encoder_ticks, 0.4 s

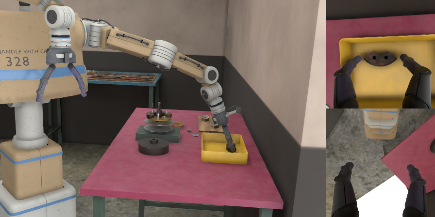R joints 127 -9 -98 98 -70 33 111, 284 7 280, 0 0 -100, 0 100 0, 126, tips 0 -74 146, 0 74 147. L joints 80 22 117 52 46 -8 -34, 435 671 29, 29 28 -92, 69 -72 0, 94, tips 0 56 146, 0 -55 147. Torso joints 541. Base. Camera 1329 -482 513, -73 64 -23, 65 76 3
3493,1940,931,3165,1256,2424,3312,126,0,-74,146,0,74,147,2957,2300,3381,2638,2569,1958,1666,94,0,56,146,0,-55,147,541,0,0,2048

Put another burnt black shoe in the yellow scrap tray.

3496,1942,933,3165,1254,2427,3311,126,0,-74,146,0,74,147,3041,2245,3334,2836,2643,1924,1546,95,0,56,146,0,-56,147,539,0,0,2048
